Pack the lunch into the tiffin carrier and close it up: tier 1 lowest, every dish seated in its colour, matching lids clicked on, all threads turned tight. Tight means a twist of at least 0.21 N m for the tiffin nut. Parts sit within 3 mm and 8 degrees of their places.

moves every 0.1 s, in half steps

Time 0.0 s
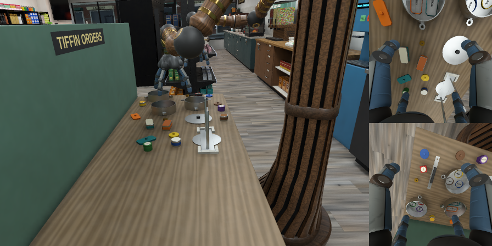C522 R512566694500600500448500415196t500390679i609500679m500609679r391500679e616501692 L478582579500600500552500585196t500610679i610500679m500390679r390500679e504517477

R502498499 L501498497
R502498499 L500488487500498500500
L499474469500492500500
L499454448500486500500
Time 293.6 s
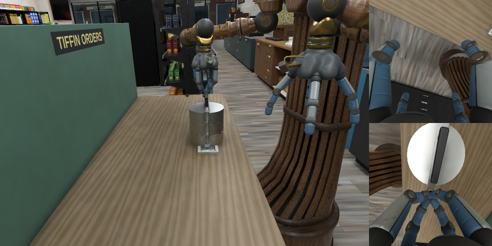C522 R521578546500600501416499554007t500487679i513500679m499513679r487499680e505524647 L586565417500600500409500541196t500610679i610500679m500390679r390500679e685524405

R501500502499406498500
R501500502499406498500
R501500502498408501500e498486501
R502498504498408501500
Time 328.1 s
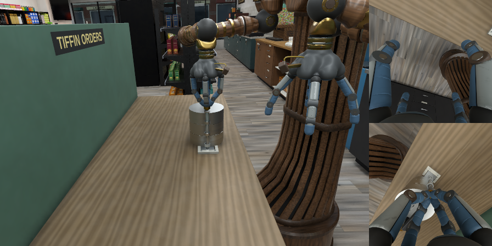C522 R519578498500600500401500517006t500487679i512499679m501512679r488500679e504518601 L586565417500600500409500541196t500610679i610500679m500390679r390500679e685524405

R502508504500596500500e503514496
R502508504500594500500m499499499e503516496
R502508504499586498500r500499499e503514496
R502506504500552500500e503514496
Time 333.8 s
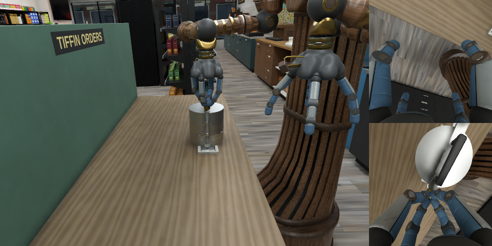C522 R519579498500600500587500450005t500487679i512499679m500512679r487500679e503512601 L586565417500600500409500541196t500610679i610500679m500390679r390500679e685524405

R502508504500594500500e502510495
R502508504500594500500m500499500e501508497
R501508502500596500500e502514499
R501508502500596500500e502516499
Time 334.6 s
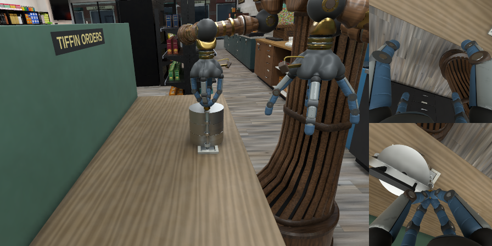C522 R519579498500600500464500407005t500487680i512499679m500512679r488500679e503516601 L586565417500600500409500541196t500610679i610500679m500390679r390500679e685524405

R502508504500594500500m499500500e502514492
R502508504500596500500e503516496
R502508504499596498500e503514496
R502508504499596498500i499501500e503516496
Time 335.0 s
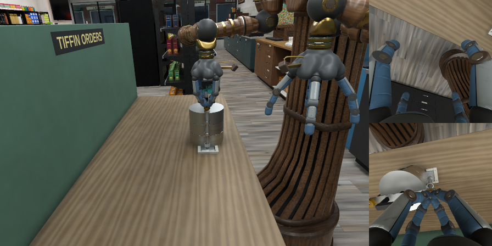C522 R519579498500600500412500452006t500487679i512500679m500512679r488500679e504517601 L586565417500600500409500541196t500610679i610500679m500390679r390500679e685524405

R502508504500596500500r501500500e503518494
R502508504500594500500e503516494
R502508504499594498500e503516494
R502508504499596498500r502499500e504522495
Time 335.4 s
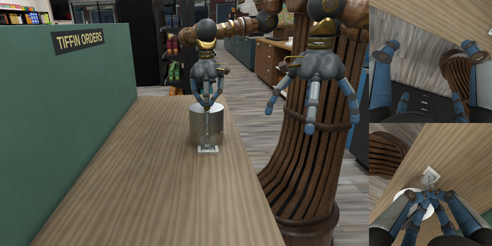C522 R519579498500600500402500521006t500487679i512500679m500512679r488500679e504520601 L586565417500600500409500541196t500610679i610500679m500390679r390500679e685524405

R502508504500596500500e504522495
R502508504500596500500e504520495
R501508502500596500500e504520495
R501508502500584500500e504518495
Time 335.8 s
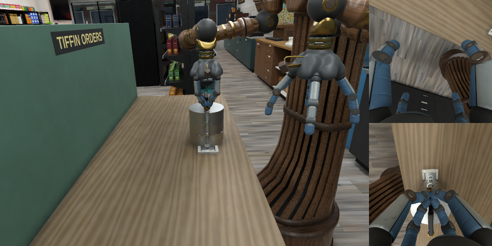C522 R519579498500600500439500579006t500487679i512500679m501512679r488500679e505523600 L586565417500600500409500541196t500610679i610500679m500390679r390500679e685524405

R501508502500548500500
Ri499500500
hold
hold
R502502504
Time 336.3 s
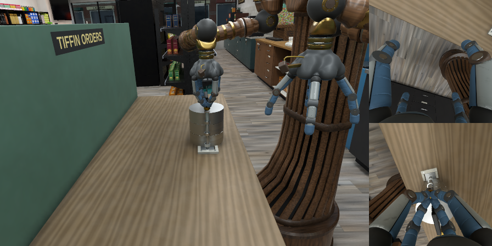C522 R519579498500600500449500586006t500487679i512500679m500512679r488500679e505524600 L586565417500600500409500541196t500610679i610500679m500390679r390500679e685524405

R502496504500496500500
R502494504500462500500r501499499
R502492504498424501500r500500499e497484499
R502494504498408501500e497482499
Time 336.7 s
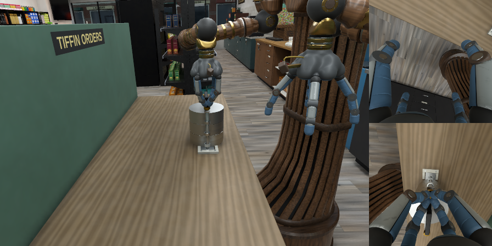C522 R519578498500600500421500561006t500487679i513500680m500513679r487500679e504523600 L586565417500600500409500541196t500610679i610500679m500390679r390500679e685524405

R502496504500406500500
R501498502500406500500e498484496
R501500502500408500500
R499498503500408500500
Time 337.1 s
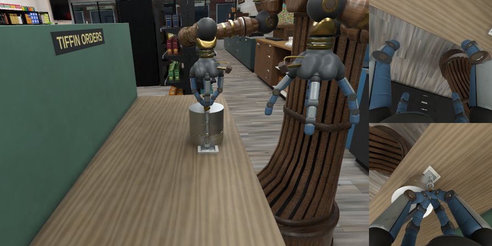C522 R519578498500600500400500494006t500487679i513500680m500513679r487500679e504519600 L586565417500600500409500541196t500610679i610500679m500390679r390500679e685524405

R502498504500408500500e499488498
R502498504500408500500
R502498504500408500500
R501500502500408500500e500490496
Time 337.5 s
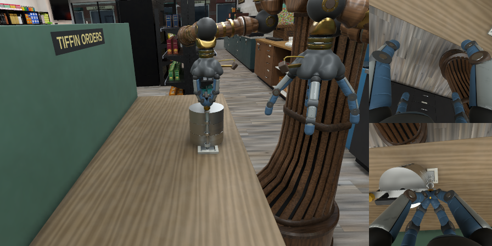C522 R519578498500600500428500431006t500487679i513500680m500513679r487500679e504518601 L586565417500600500409500541196t500610679i610500679m500390679r390500679e685524405

R501498502500408500500
R501498502500408500500e500490496
R504498503500406500500
R502498504500406500500e500488496
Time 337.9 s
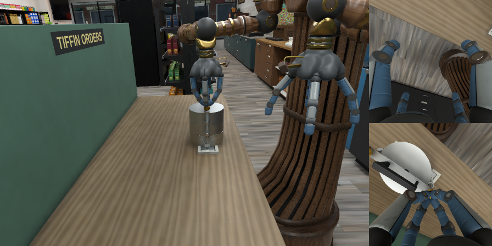C522 R519578498500600500491500400006t500487679i513500680m500513679r487500679e503515601 L586565417500600500409500541196t500610679i610500679m500390679r390500679e685524405

R502498504500408500500
R501498502498408501500
R503500501498408501500e501494493
R502498504501408502500
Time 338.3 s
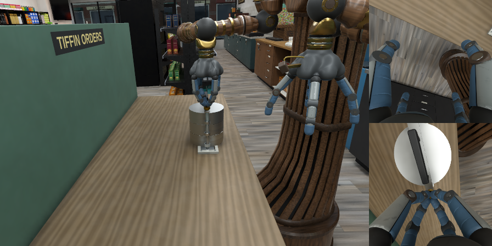C522 R519578498500600500558500418006t500487679i513500680m500513679r487500679e503514601 L586565417500600500409500541196t500610679i610500679m500390679r390500679e685524405

R502498504501408502500
R501498502500408500500e501496497
R501498502500408500500
R502498504500408500500e500488496
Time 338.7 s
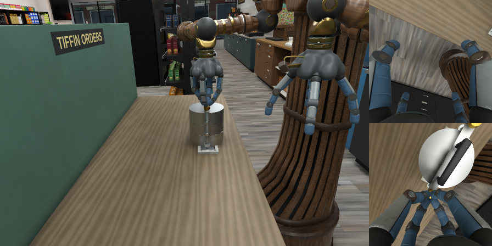C522 R519578498500600500597500475006t500487679i513500680m500513679r487500679e503512601 L586565417500600500409500541196t500610679i610500679m500390679r390500679e685524405

R502500504500408500500
R501498502498408501500
R501498502498406501500e500496500
R502498504500406500500
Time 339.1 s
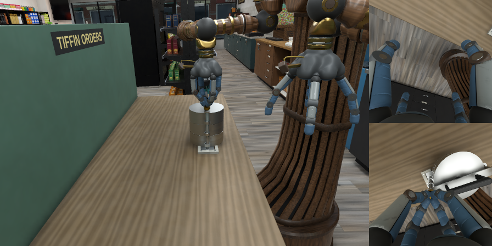C522 R519578498500600500590500545006t500487679i513500680m500513679r487500679e503511601 L586565417500600500409500541196t500610679i610500679m500390679r390500679e685524405

R504498503500408500500e501494497
R504500503500408500500
R502498504500408500500
R502502504500408500500e500496496
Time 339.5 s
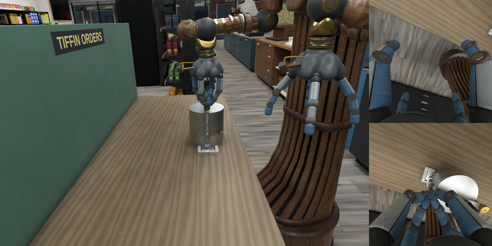C522 R519578498500600500539500592006t500487679i513500680m500513679r487500679e503510601 L586565417500600500409500541196t500610679i610500679m500390679r390500679e685524405

R501502502498408501500
R501504502498432501500
R502508504500470500500
R502510504500518500500e502504495
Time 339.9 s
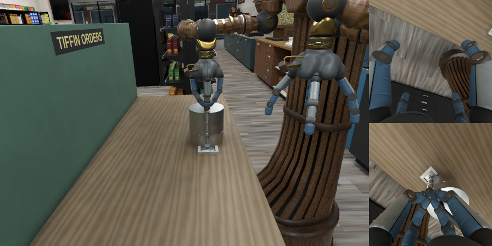C522 R519579498500600500502500600006t500487679i512499679m500512679r487500679e503510601 L586565417500600500409500541196t500610679i610500679m500390679r390500679e685524405

R502508504500564500500m501499500e502504495
R502508504500588500500e502510495
R502508504500594500500i500501500e502514495
R502508504499596498500e502512495
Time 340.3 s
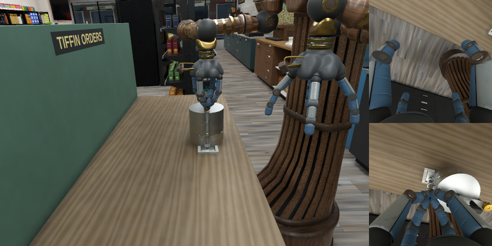C522 R519579498499600500561500579005t500487679i512499679m500512679r487500679e503510601 L586565417500600500409500541196t500610679i610500679m500390679r390500679e685524405

R502508504499596498500i500502500e502512495
R502508504500596500500e502510495
R504508503500596500500e502512492
R503508501500594500500e502514499
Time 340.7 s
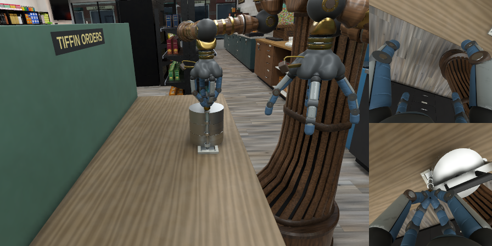C522 R519579498500600500598500520005t500487679i512499679m500512679r487500679e503512601 L586565417500600500409500541196t500610679i610500679m500390679r390500679e685524405

R501508502500594500500e502512495
R502508504500596500500e502514495
R501508502500596500500e502518499
R501508502500596500500e502514499
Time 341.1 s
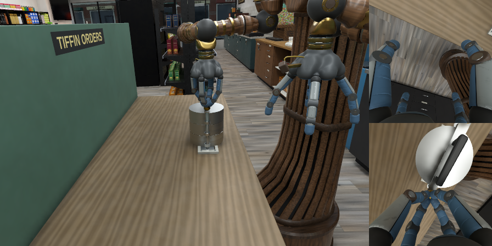C522 R519579498500600500591500459005t500487679i512499679m501512679r487500679e503514601 L586565417500600500409500541196t500610679i610500679m500390679r390500679e685524405

R501508502500596500500e502512499
R501508502500596500500m499500500e502514499
R501508502500596500500e502514499
R501508502500594500500e502516499
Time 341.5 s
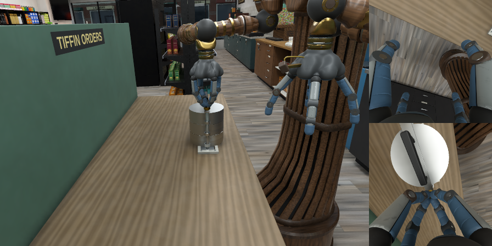C522 R519579498500600500535500406005t500487679i512499679m500512679r487500679e503515601 L586565417500600500409500541196t500610679i610500679m500390679r390500679e685524405

R501508502500594500500e503518496
R501508502500596500500e503516496
R501508502500596500500e503514496
R502508504500596500500i499502500e503516496
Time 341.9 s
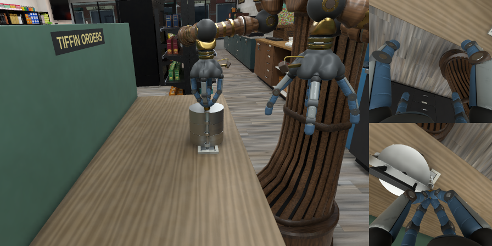C522 R519579498500600500474500403005t500487679i512499679m500511679r487500679e504517601 L586565417500600500409500541196t500610679i610500679m500390679r390500679e685524405

R502508504500596500500e503516496
R501508502500596500500r501500500e503516494
R501508502500594500500i500501500e503516494
R502508504500594500500e504522495
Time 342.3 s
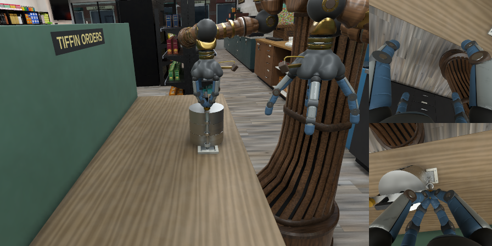C522 R519579498500600500413500451005t500487679i512499679m500512679r488500679e504520601 L586565417500600500409500541196t500610679i610500679m500390679r390500679e685524405

R502508504500596500500e504520495
R502510504500596500500r501500500e504520495
R502510504500596500500e504520495
R502508504500596500500e504520495
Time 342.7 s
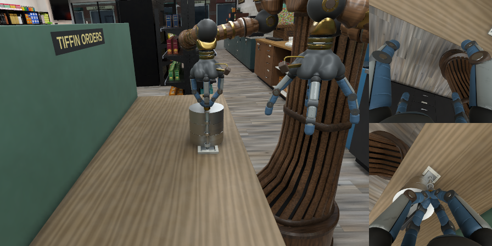C522 R519579498499600500402499520005t500487679i512499679m501512679r488500679e504523600 L586565417500600500409500541196t500610679i610500679m500390679r390500679e685524405

R502510504499594498500r501500500e504520495
R502510504499596498500e506526494
R502510504500598500500e506524494
R502510504500586500500e505518493
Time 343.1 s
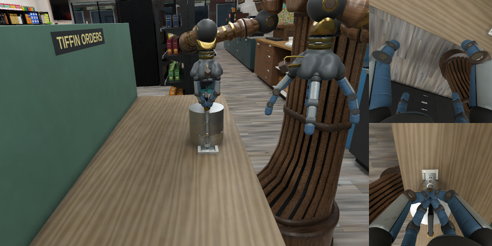C522 R519579498499600500438500579005t500487679i512499679m501512679r488500679e505527600 L586565417500600500409500541196t500610679i610500679m500390679r390500679e685524405

R502510504500550500500e504516495
R502510504500518500500
Rm498500500
hold
R502508504i499502500
R502502504
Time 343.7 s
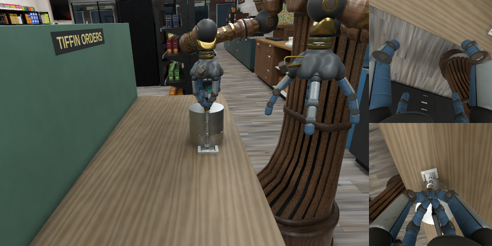C522 R519579498499600500450500587005t500487679i512499679m500512679r488500679e506528600 L586565417500600500409500541196t500610679i610500679m500390679r390500679e685524405

R502496504500490500500m499500500
R502494504500452500500
R502494504500418500500i499500499r501500499e496480497
R502496504500408500500m500499499
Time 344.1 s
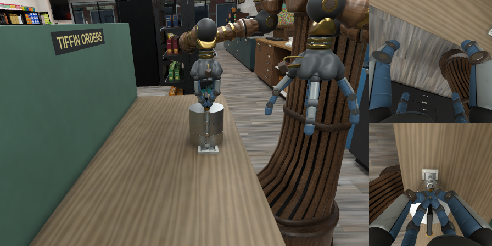C522 R519578498500600500424500565007t500487679i512500679m500513679r488500679e505526600 L585565417500600500409500541196t500610679i610500679m500390679r390500679e685524405

R502496504500408500500e497482499
R501498502500408500500
R501498502500406500500r501500500e498484496
R502500504500406500500
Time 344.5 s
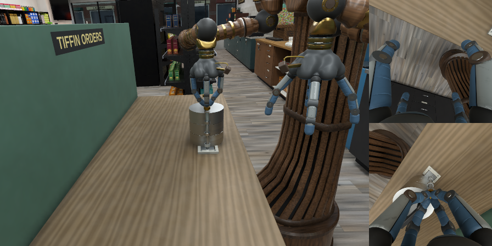C522 R519578498500600500400500500006t500487679i513500679m500513679r487500679e504522600 L586565417500600500409500541196t500610679i610500679m500390679r390500679e685524405

R501498502500408500500e498488501
R501498502500408500500
R502498504500408500500e499486494
R502500504500408500500
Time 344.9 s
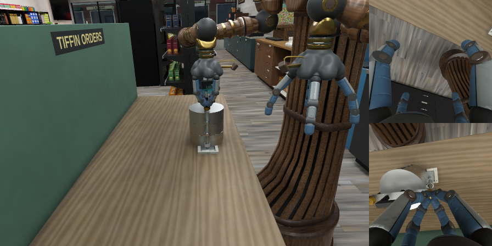C522 R519578498500600500424500435007t500487679i513500679m500513679r487500680e504520600 L586565417500600500409500541196t500610679i610500679m500390679r390500679e685524405

R501498502500408500500e499488498
R501498502500408500500
R502498504500408500500e499488498
R502498504500408500500
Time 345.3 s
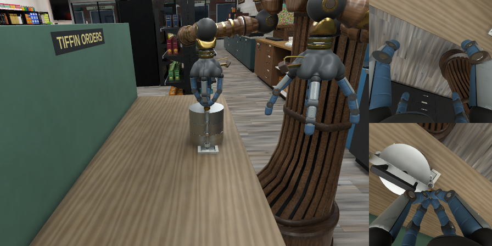C522 R519578498500600500484500401007t500487679i513500679m500513679r487500680e504517601 L586565417500600500409500541196t500610679i610500679m500390679r390500679e685524405

R501498502500408500500
R503498501500406500500e500490496
R502498504500406500500
R502498504498408501500e500490496
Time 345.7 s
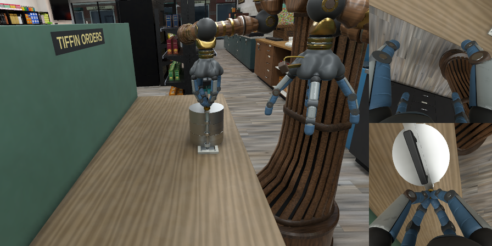C522 R519578498500600500553500415007t500487679i513500679m500513679r487500680e503515601 L586565417500600500409500541196t500610679i610500679m500390679r390500679e685524405

R502498504498408501500
R502498504500408500500
R501500502500408500500e501492493
R503500501500408500500
